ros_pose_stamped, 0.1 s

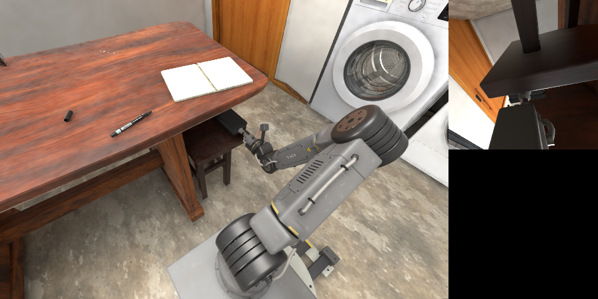R 452 -290 477, 100 -2 0, 2 100 0, 0. Base. Head -35 50. Camera 3 108 1062, 53 -37 -77, -57 -82 0
pose: {position: {x: 0.4523, y: -0.2902, z: 0.4772}, orientation: {x: 0.006, y: 0.708, z: -0.006, w: 0.706}}
gripper: {position: 0.0000}
base: {forward: 0.0000, left: 0.0000, turn_left: 0.000}
head: {pan: -0.611, tilt: 0.873}

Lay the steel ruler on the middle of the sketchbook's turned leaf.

pose: {position: {x: 0.4523, y: -0.2903, z: 0.4773}, orientation: {x: 0.006, y: 0.707, z: -0.006, w: 0.707}}
base: {forward: 0.0000, left: -0.0524, turn_left: -0.001}
